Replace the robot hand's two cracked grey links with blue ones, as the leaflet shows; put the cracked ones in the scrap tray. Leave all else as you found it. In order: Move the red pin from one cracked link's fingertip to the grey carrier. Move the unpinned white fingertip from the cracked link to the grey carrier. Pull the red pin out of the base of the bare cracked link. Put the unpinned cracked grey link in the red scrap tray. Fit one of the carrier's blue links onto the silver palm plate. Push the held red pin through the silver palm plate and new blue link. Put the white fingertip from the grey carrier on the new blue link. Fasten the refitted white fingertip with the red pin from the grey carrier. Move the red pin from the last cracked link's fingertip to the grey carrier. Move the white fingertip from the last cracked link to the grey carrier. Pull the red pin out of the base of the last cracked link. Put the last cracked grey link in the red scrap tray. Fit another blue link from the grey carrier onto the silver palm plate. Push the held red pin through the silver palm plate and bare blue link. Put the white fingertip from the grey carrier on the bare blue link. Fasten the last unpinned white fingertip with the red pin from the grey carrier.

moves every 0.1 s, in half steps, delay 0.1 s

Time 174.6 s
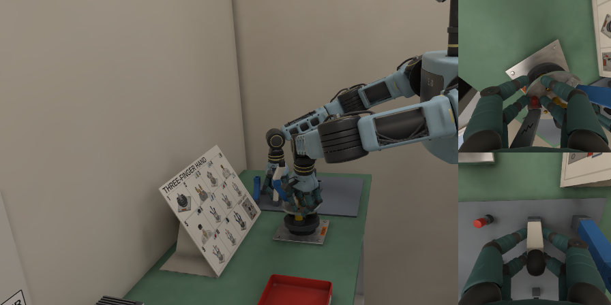C517 R531660615498600500407498538015t519485630i519516631m481506627r481494627e604576608 L544642543498598519438484577017t519516631i519484631m481484631r481516631e554565459

Ri500479491
Lt500495500i500504500m500504500r500496500
hold
R502502499 Lt500495500i500504500m500505500r500496500
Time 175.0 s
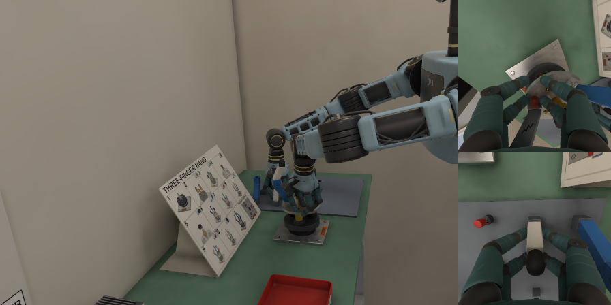C517 R531660615498600500407498538015t519485630i519516631m481506627r481494627e604576608 L544642543498598519438484577013t519514631i519485631m481485631r481515631e554565459

Lt500495500i500505500m500505500r500496500
Lt500495500m500505500r500496500
Lt500495500i500504500m500501499r500501500
Lt500495500i500505500m500501499r500501500
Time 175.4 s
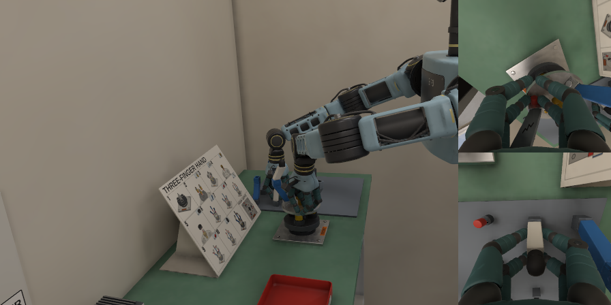C517 R531660615498600500407498538015t519485630i519516631m481506627r481494627e603576608 L544642543498598519438484577002t519508631i519490631m481486632r481512631e554565459

hold
Lt500499499i500501499m500502499r500498499
Lt500495498i500507497m500510497r500491497
Lt500490495i500514493m500517494r500484494
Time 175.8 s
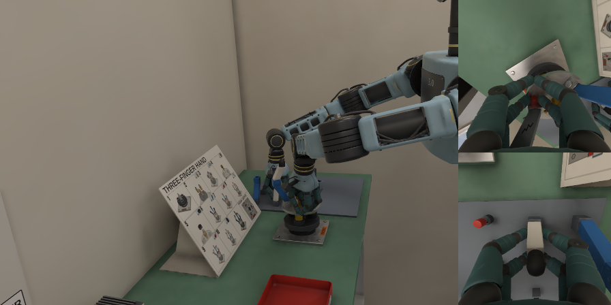C517 R531660615498600500407498538014t519485630i519516631m481506627r481494627e603576608 L544642543498598519438484577000t519506631i519492631m481486631r481513631e554565459

Lt500487493i500519490m500522490r500480490
hold
hold
Lr500481491
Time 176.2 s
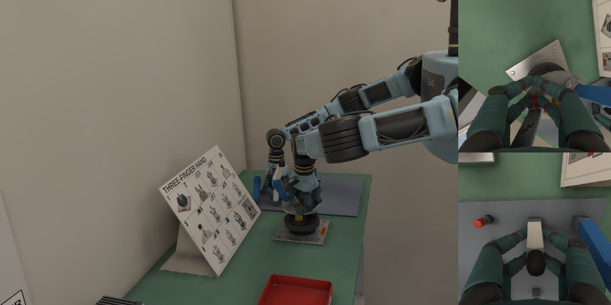C517 R531660615498600500407498538014t519485630i519516631m481506627r481494627e603576608 L544642543498598519438484577000t519504630i519493631m481489631r481511631e554565459

hold
Rt500508497i500486494m500494497r500506497
Rt500502500i500497499m500499500r500501500
Rt500498500i500502500m500502500r500498500
Rt500496500i500503500m500504500r500496500
Rt500494500i500506500m500508501r500492501
Rt500493500i500506500m500511502r500489502
Rt500497501i500504500m500511503r500489503 L503500497
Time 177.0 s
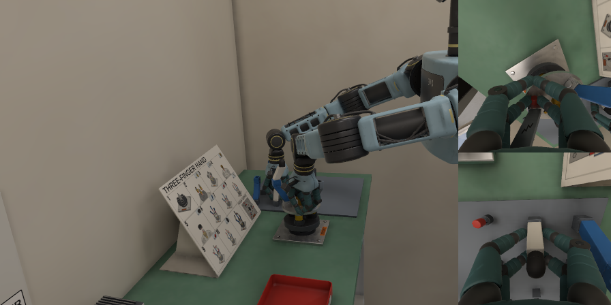C517 R531661615498600500407498538022t519481631i519519631m481510628r481490628e603577608 L544642543498598519438484577000t519503630i519493631m481489631r481511631e554565459

Rt500499500i500501500m500508502r500492502
Rm500505502r500495502
Rm500503501r500497501
R503494497 L498500493
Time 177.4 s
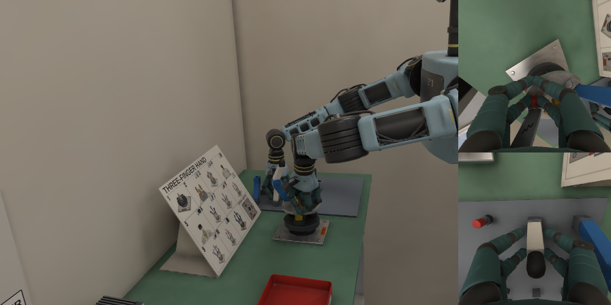C517 R531661615498600500407498538029t519478631i519523631m481521631r481479631e603577608 L544642543498598519438484577000t519503630i519493631m481489631r481511631e554565459

R503484497 L486500484
R503470497m500501500r500499500 L472498474
R501448498 L462498465
R501434496500498500500 L459492452501502496500
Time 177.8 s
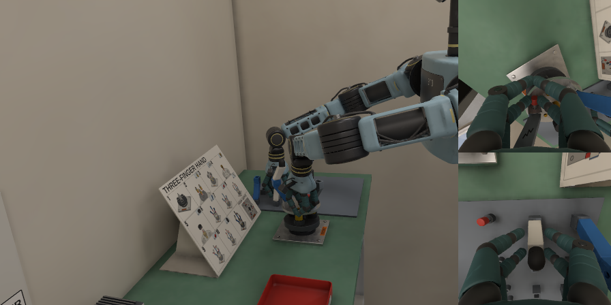C517 R531658615498600501407498538029t519478631i519523631m481522631r481478631e604576609 L541642540498598519438484577000t519503630i519493631m481489631r481511631e553565458

R503432497500492500500 L462478430505504489500
R506436493501480498500 L468462407509506482500
R508432486502460501500e510468517 L482446386510508476500
R510420476504438501500 L496434371509508473500
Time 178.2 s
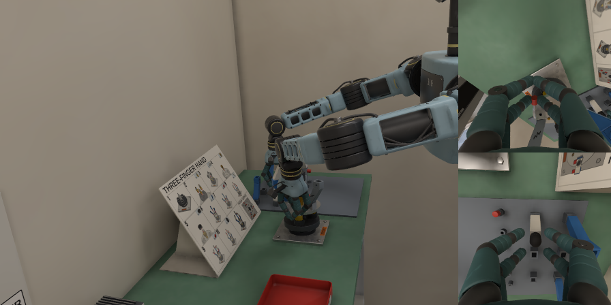C517 R531646614498600501405498531029t519478631i519523631m481522631r481478631e607571613 L534638528506597522439486578000t519503630i519493631m481489631r481511631e551564447

R518404463503414503500 L508426366506508479500
R522394454503396503500 L514424365500506484500
R526390447506386502500 L520424369494506490500
R526394441508382502500 L522424369490504497500
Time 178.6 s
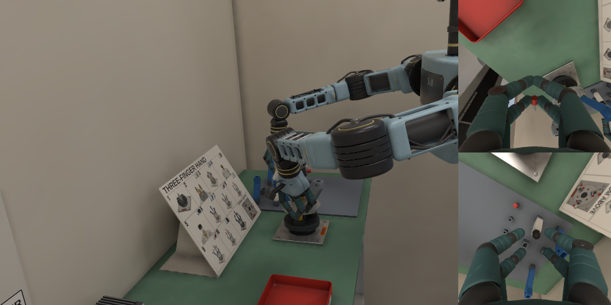C517 R534630608495600502402495479029t519478631i519523631m481522631r481478631e612565617 L535626505517595525440490580000t519503630i519493631m481489631r481511631e553559423

R525402436508380500500e508482508 L522424369484502504500e542450401
R525408434508380500500e506468508 L520426367481500510500
R526416432509380498500 L520428367478498515500
R526422430509380498500 L520430369475496516500
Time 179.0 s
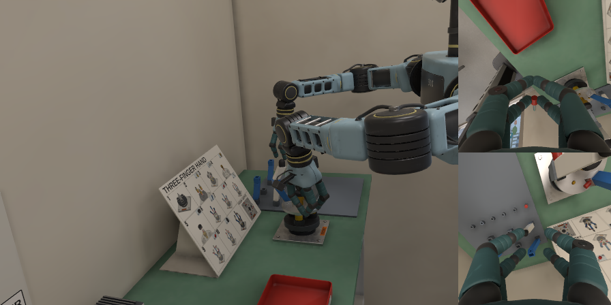C517 R538613597492600502441497419029t519478631i519523631m481522631r481478631e616560620 L538613482513598517441494581000t519503630i519493631m481489631r481511631e560551404

R525432428509380496500 L519434373475496518500
R523438426509380496500 L516442382477496517500
R523446426509380496500 L511454402480496511500
R524456424509380496500e474486489 L506466427486498507500
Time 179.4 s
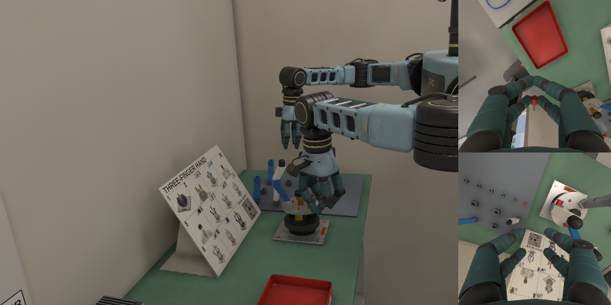C517 R542602587491600503501503400029t519478631i519523631m481522631r481478631e615555620 L541603462503600506440497580000t519503630i519493631m481489631r481511631e573546390

R522466423510380494500e472486489 L505480458
R522476423508382494500e463486482
R523486421508382494500
R523496421506382493500
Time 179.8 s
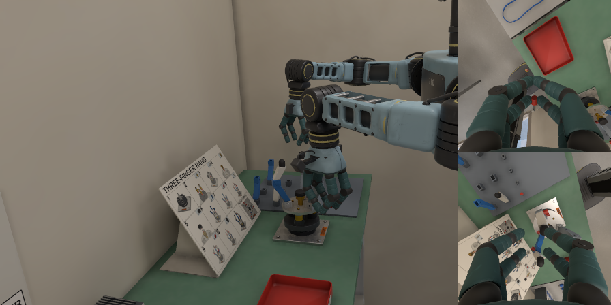C517 R546595571492600503574507433029t519478631i519523631m481522631r481478631e610553618 L541598453500600500439500579000t519503630i519493631m481489631r481511631e579546385

R523510421506382491500
R521526421504382491500
R520546423502382492500
R517566428500386492500
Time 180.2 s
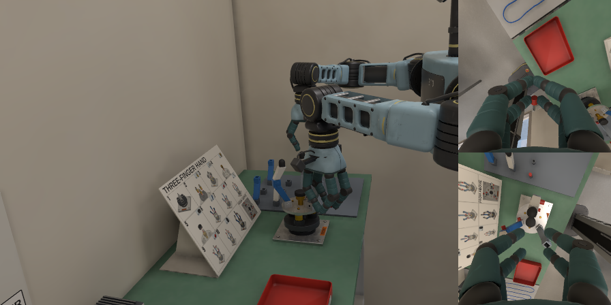C517 R549597559496600502599505490029t519478631i519523631m481522631r481478631e603554614 L541598453500600500439500579000t519503630i519493631m481489631r481511631e578546386

R515584442500396494500e472530474
R511596457499416496500e482532481
R508598475499444498500
R504592491500470500500
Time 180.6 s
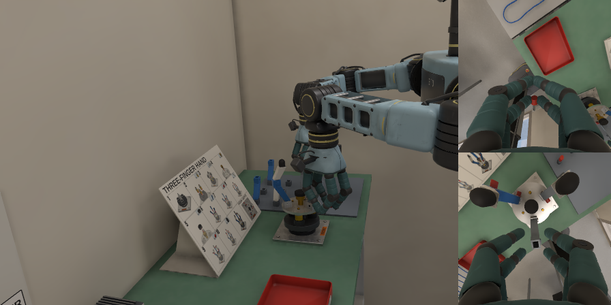C517 R552610548499600501586500552029t519478631i519523631m481522631r481478631e597559609 L541598453500600500439500579000t519503630i519493631m481489631r481511631e578546386

R504580499
R503564503
R503538503
hold
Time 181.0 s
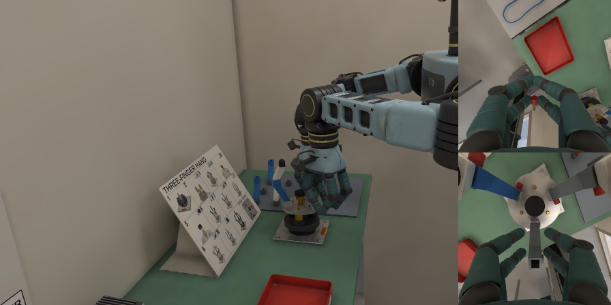C517 R552626547500600501578499563029t519478631i519523631m481522631r481478631e597565608 L541598453500600500439500579000t519503630i519493631m481489631r481511631e578546386

R502504501
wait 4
R501500502 L501500502
R501500504
L503498503
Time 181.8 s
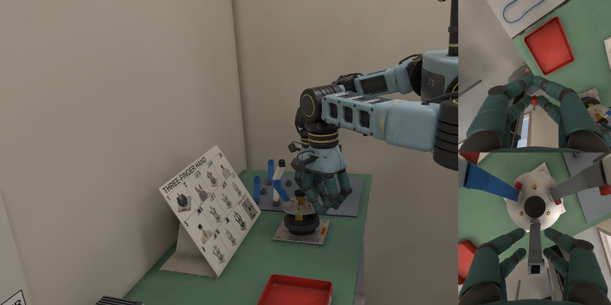C517 R552627547499600501578500562029t519478631i519523631m481522631r481478631e597565608 L541598453500600500439500579000t519503630i519493631m481489631r481511631e578546386

hold
hold
hold
Rt500508500i500494500m500495500r500505500 L502500501
Rt500510500
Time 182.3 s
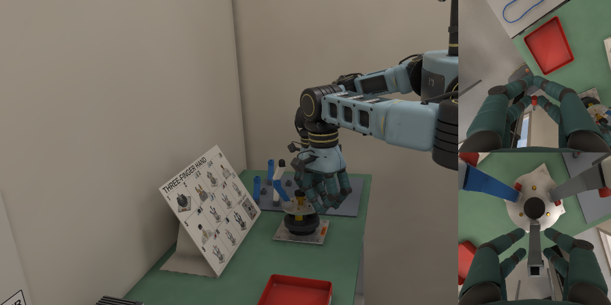C517 R552627547499600501578500562029t519478631i519523631m481522631r481478631e598565608 L541598453500600500439500579000t519503630i519493631m481489631r481511631e578545386

Rt500504500m500495500r500505500
Rt500504500i500494500m500495500r500505500
Ri500495500m500495500r500505500
Rt500501500i500498499m500498499r500502499
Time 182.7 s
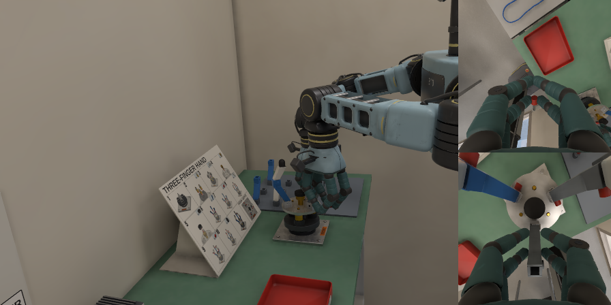C517 R552627547499600501578500562016t519485631i519516631m481518631r481483631e598565608 L541598453500600500439500579000t519503630i519493631m481489631r481511631e578545386

Rt500503498i500494497m500493497r500507497
Rt500507496i500488494m500486494r500514494
Rt500510495i500484492m500481491r500519491
Ri500487494m500481492r500519492
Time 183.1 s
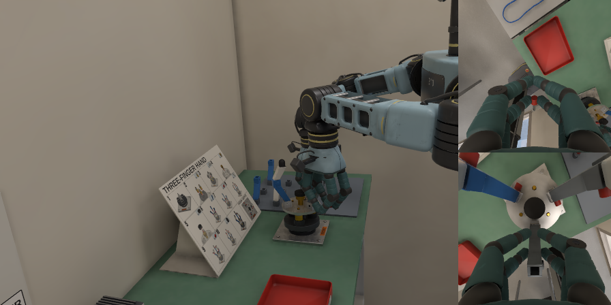C517 R552627547499600501578500562008t519488630i519512630m481516631r481484631e598565608 L541598453500600500439500579000t519503630i519493631m481489631r481511631e578546386

Rt500505498i500492496r500518492
Ri500493497
hold
hold
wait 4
